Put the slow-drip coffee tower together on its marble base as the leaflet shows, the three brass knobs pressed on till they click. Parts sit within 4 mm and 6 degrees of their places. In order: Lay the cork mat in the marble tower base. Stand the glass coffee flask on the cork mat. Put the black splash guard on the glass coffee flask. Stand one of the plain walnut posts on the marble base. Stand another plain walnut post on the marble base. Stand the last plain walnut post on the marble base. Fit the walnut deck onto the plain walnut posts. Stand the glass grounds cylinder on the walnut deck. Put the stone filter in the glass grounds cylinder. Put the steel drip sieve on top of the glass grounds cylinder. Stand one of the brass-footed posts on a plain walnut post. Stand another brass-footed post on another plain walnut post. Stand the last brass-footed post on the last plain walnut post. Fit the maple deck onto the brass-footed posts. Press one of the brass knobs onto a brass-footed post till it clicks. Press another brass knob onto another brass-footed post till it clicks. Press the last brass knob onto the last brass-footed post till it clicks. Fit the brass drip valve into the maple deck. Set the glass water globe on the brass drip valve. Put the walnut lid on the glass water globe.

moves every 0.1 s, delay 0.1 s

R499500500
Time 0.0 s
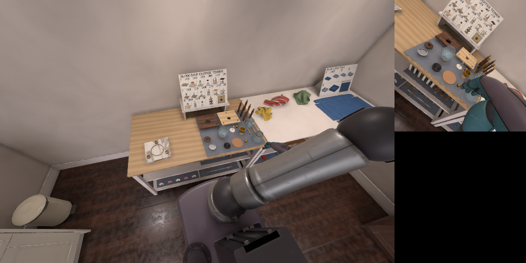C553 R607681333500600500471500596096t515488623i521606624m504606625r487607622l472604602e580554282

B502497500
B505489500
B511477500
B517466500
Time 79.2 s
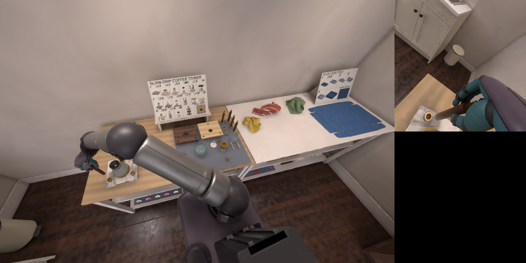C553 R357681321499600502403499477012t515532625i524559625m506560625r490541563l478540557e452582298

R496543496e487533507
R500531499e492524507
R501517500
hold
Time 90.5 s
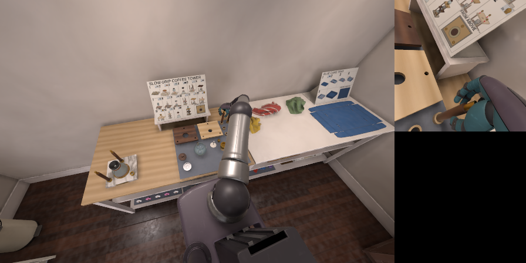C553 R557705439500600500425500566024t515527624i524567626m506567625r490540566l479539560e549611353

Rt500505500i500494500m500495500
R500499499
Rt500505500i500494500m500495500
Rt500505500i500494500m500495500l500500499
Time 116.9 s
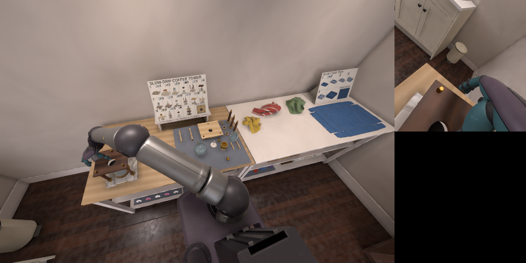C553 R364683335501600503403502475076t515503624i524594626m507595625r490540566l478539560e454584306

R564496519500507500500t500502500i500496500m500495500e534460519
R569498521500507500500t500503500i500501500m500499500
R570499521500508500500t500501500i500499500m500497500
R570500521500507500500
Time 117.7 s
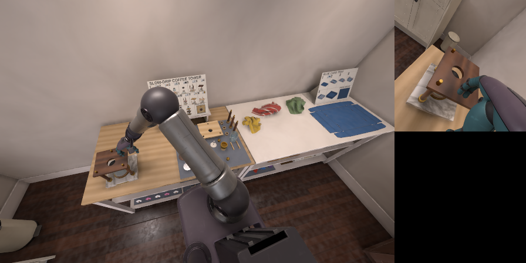C553 R405683347501600503400501491069t515505624i524588625m506589625r490540566l478539560e482563320

R571503521500508500500e546487521
R570503521500507500500e545490519
R570504521500507500500e545491517
R570504521499507500500e544494515
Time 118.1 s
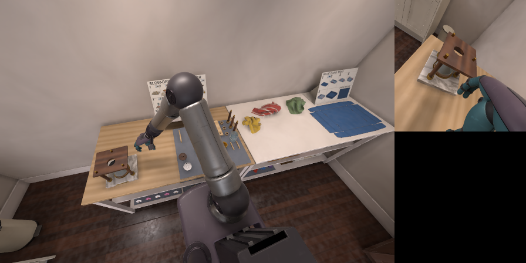C553 R432684355500600502400500501069t515505624i524588625m506589625r490540566l478539560e498559326

R570505521499508500500e543495512
R570504521499508500500e541496509
R570505520500508500500e539497508
R570505521500507500500e537498506
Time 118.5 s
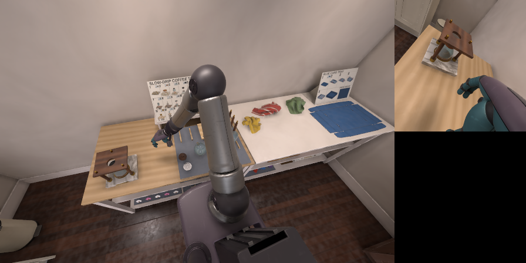C553 R452686360500600502400500509069t515505624i524588625m506589625r490540566l478539560e512557329

R570506521500507500500e535499505
R570506521500507500500e533501505
R570506521500508500500e531502504
R569506521499508500500e530503505
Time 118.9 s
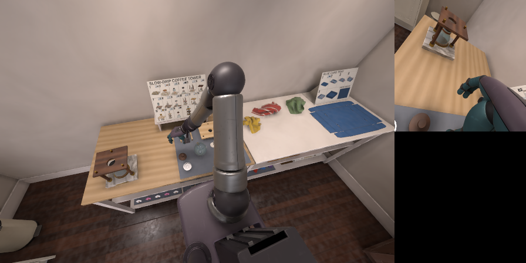C553 R478688368500600502402500519069t515505624i524588625m506589625r490540566l478539560e524557330

R570506521499508500500e529505505
R570507521499507500500e528507506
R570507521500507500500e527508505
R569507521500508499500e526510506
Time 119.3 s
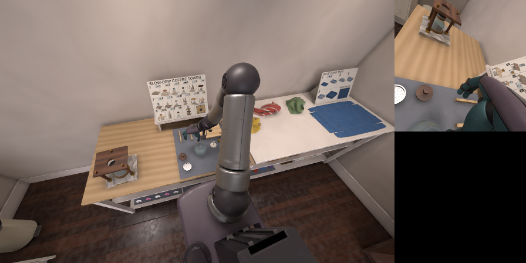C553 R499690374500600501404500526069t515505624i524588625m506589625r490540566l478539560e534559332

R569507521500508499500
R569508521500508500500
R569508521500507500500
R569509520500507500500
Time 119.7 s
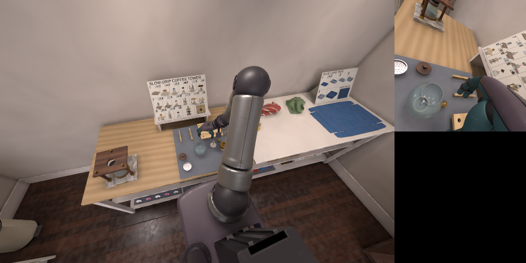C553 R522693380500600501406500535069t515505624i524588625m506589625r490540566l478539560e542564334

R569509520500507500500e528520508
R569509520500508500500e529522508
R569510521500508500500e530525508
R568511521500508500500e528527509
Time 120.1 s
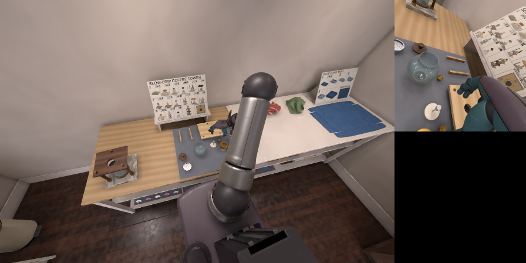C553 R545696387500600501410500543069t515505624i524588625m506589625r490540566l478539560e552571336

R566513520500507500500e528531509
R559513517500506500500e525530508
R549514514500506500500e522529506
R533514509
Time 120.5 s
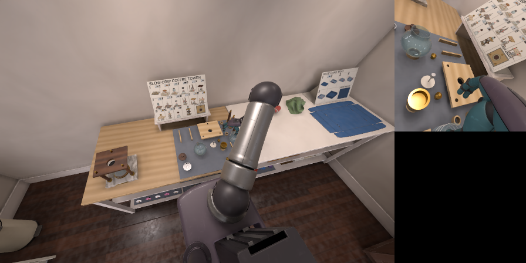C553 R568701393499600500414499551069t515505624i524588625m506589625r490540566l478539560e560581339

R519513505
R508508502
hold
R500501499
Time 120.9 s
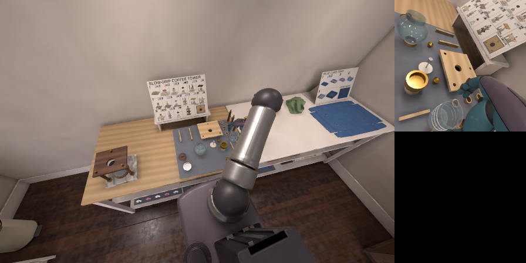C553 R573704395499600500415499552069t515505624i524588625m506589625r490540566l478539560e563585340

hold
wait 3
R498499499
hold
hold
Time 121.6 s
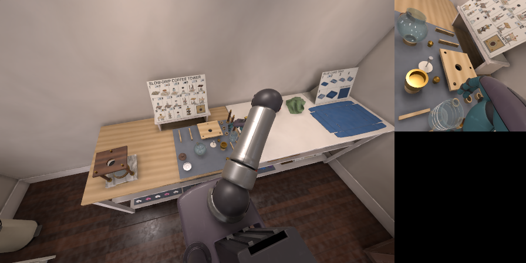C553 R573704395499600500415499552069t515505624i524588625m506589625r490540566l478539560e563585340

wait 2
R500502498t500503500i500498500m500499500r500500499
R500506498t500508500i500496500m500496500r500500498l501500498
R500513498t500503500i500498500m500499500r500500499l501500500
R500517498t500499500m500498500r500500501
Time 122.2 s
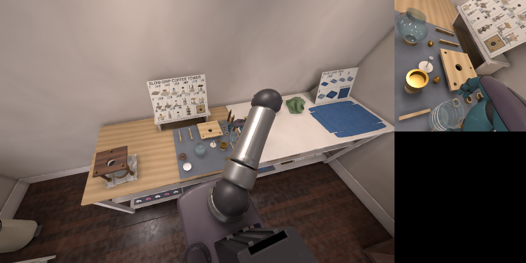C553 R573706395499600500415499552061t515510624i524586625m506587625r490540565l479539559e563587340

R500518498r500500501l500500501
R500514499
R500508499
R499503499
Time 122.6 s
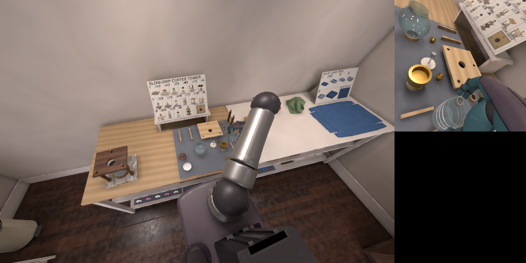C553 R573712394499600500415499552063t515508624i524586625m506586625r490540566l479539560e564591341

hold
Rt500505500i500495500m500495500
hold
Rt500505500i500495500m500495500
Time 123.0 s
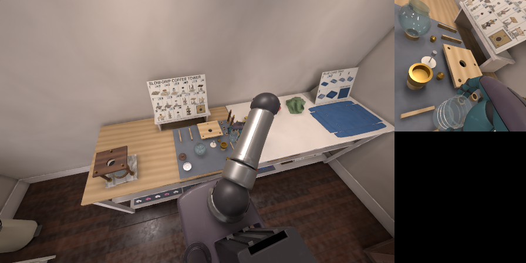C553 R573712394499600500415499552058t515510624i524583625m506583625r490540566l479539560e564591342

Rt500504500i500495500m500495500
Rt500499500i500495500m500495500
Ri500499500m500500499
Rt500505500i500499500m500499500
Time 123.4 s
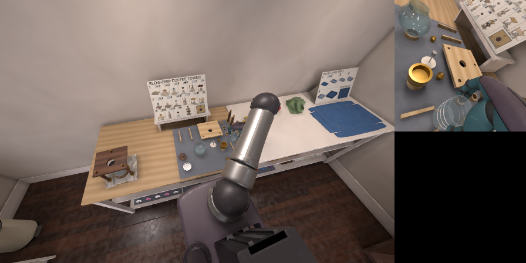C553 R573712394499600500415499552053t515510624i524578625m506579625r490540566l479539560e564591342

Rt500511499i500498499m500498499r500500497l500500498
Rt500514499i499496500m500495499l501500497
Rt501512499i499495500m500494499r500500497
Rt501512499i499493500m500492499r500500497l501501497
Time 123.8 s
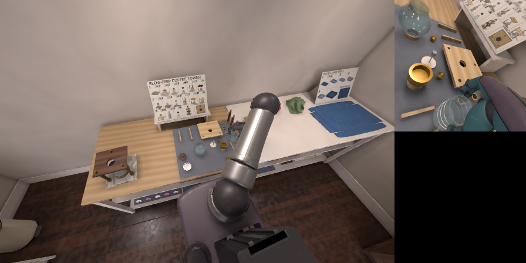C553 R573712394499600500415499552051t515514624i524579625m506579625r490540563l479539557e564591342

Rr500500497
Rr500500497l500500498
Rr500500497l500500498
hold
